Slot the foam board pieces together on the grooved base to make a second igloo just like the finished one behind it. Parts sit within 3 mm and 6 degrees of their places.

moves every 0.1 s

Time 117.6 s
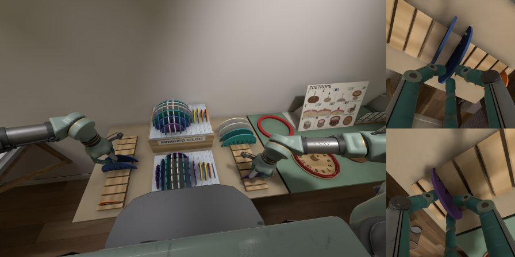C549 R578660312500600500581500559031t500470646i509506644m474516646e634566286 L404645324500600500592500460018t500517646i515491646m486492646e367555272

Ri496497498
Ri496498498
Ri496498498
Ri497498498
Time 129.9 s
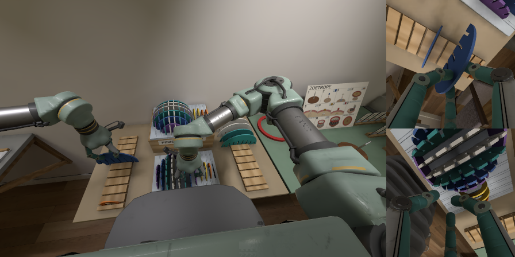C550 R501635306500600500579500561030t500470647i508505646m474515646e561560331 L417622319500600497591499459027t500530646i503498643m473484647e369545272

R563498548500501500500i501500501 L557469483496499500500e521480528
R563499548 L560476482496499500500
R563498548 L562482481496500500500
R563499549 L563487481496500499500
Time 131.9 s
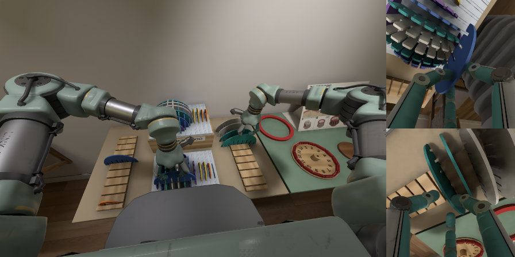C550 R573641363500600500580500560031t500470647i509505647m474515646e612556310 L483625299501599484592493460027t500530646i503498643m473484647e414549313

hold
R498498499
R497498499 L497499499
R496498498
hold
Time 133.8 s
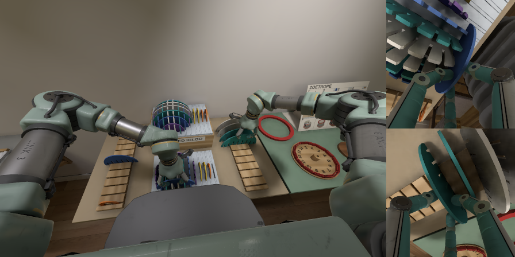C550 R572649363500600500580500560031t500470647i509505647m474515646e612560311 L482644299501600490592495461027t500530646i503498643m473484647e416562313

R499499499 L499525498
R499499499 L499517498
L499508499
hold
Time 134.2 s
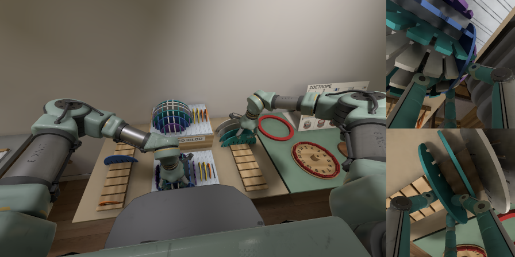C550 R572649363500600500580500560031t500470647i509505647m474515646e611560311 L482651299501600490592495461027t500531646i503498643m473484647e416567313

hold
hold
Lt500499501i504498502m501502500
Lm501503500
Li504498502
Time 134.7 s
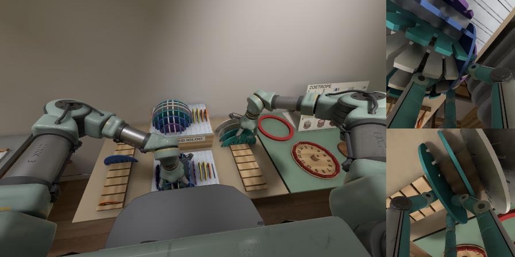C550 R572649363500600500580500560031t500470647i509505647m474515646e611560311 L482651299501600490592495461028t500530647i505497644m474485647e416568313

Li504498502m500501500
Li502499501m500499500
Lt500501500
hold
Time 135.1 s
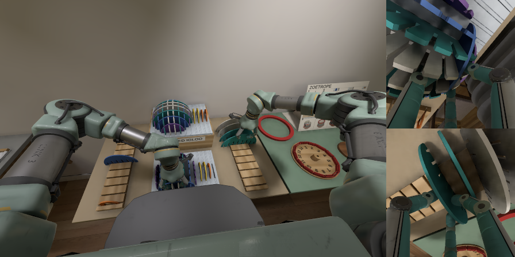C550 R572649363500600500580500560031t500470647i509505647m474515646e611560311 L482651299501600490592495461030t500530647i508496646m474485647e416568313

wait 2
Ri496498498
Li501499501
Ri496498498
Ri496498498
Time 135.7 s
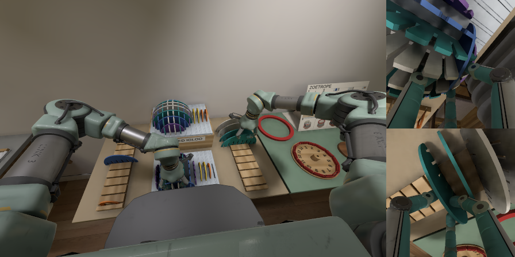C550 R572649363500600500580500560028t500470647i506503645m474515646e611560311 L482651299501600490592495461031t500531647i508495646m474485647e416568313

Ri496498498
Ri496498498
Ri496498498
Rt500499500m501499501
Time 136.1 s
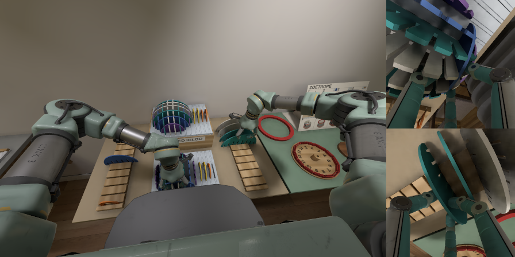C550 R572649363500600500580500560027t500470647i503502644m473515646e611560311 L482651299501600490592495461031t500531647i508495647m474485647e416568313

Rm502499501
hold
Rt500500499m502500500
Rt500501499i497499498m502501499
Rt500502499m501502499
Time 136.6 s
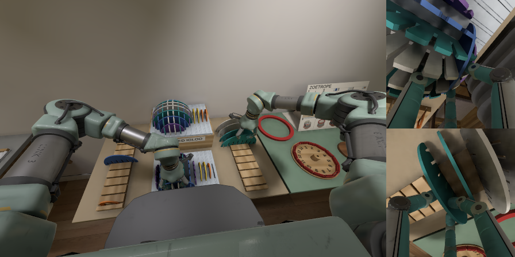C550 R572649363500600500580500560026t500469646i503501644m474515647e611560311 L482651299501600490592495461031t500531647i508495647m474485647e416568313

hold
R499493499 L500495498
R499485499 L500489498
R498470497 L500479498
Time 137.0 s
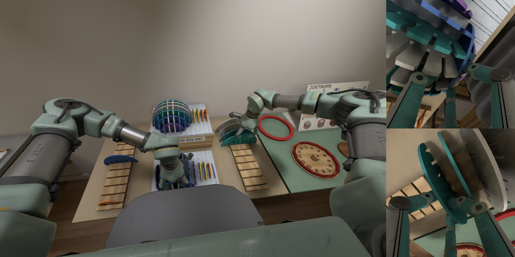C550 R572646363500600500580500559026t500470646i503502644m474515647e612559311 L482650299501600490592495461031t500531647i508495647m474485647e416567313

R497454494 L499468498
R491442486499500500500 L495463499500501500500
R483437474498500500500 L488463500500502500500
R474440461497500500500 L475470501500506500500
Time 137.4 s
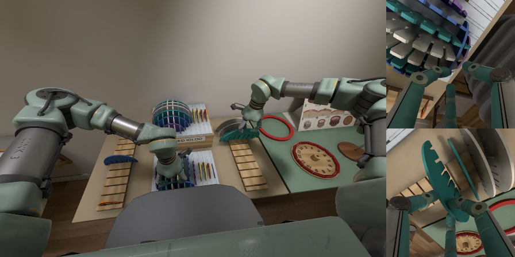C550 R569628358500600500580500559026t500470646i503502644m474516647e614550308 L480638299501600491591495459031t500531647i508495647m474485647e414559313

R467449450496500500500 L460480501501511500500
R461459443496500499500 L448489501501516500500
R456468439496500499500 L442495501502520500500
R453475438496500499500 L440498501502522500500
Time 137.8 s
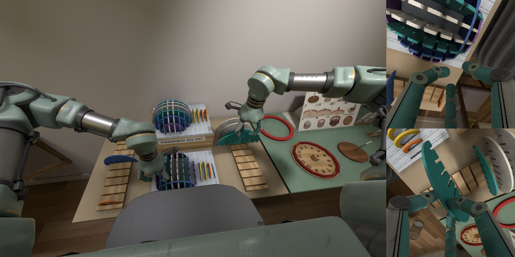C550 R556615340500600496580502559026t500470646i503502644m474516647e616542306 L463635300500600492582496443031t500531647i508495647m474485647e400551306

R450481438495499500500 L439499501502523500500
R447486439495499500500e472492521 L439499498502524500500
R444491441495500500500e462494527 L439498496502524500500
R440494445495500500500e451497532 L439499492502524499500
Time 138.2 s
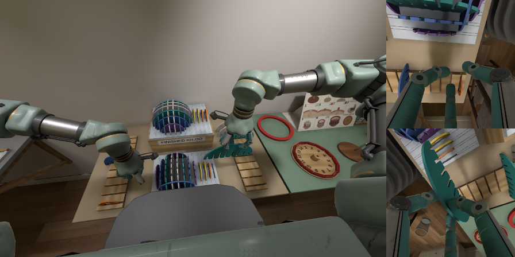C550 R539611320501600491580504560026t500470646i503502644m474516647e608539312 L443635300498600495564497423031t500531647i508495647m474485647e384546293

R436496451496500500500e440503536 L440500488502523499500e453503442
R431498459496500500500e430506536 L442503483502523499500e452517435
R427499467496500500500 L444506478502524500500e455524431
R423499477496500500500 L447512473502524500500e463527430
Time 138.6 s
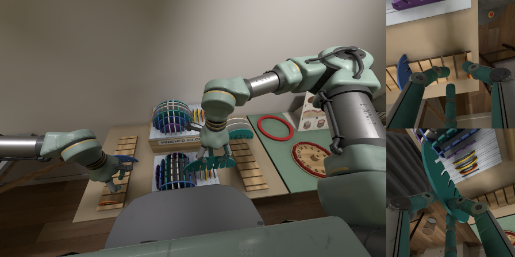C550 R516611307502599487580506560026t500470646i503502644m474516647e586540324 L424636295499600498541498409031t500531647i508495647m474485647e368549272

R422499486496500500500 L452518469502524499500e469528429
R423500494496500500500 L460525468501522499500e479527437
R426503500 L469532469501519500500e486524450
R439510503498500501500 L479535474501514500500e493522466
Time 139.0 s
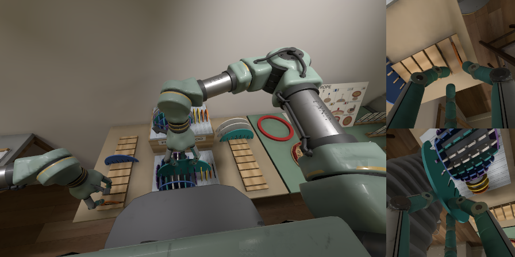C549 R490611306503598483580508559026t500470646i503502644m474516647e560542330 L411646285500600499517499402031t500531647i508495647m474485647e359558250

R459517503 L489531481501509500500e497516482
R479518502 L496522489
R493512501 L500511494
hold
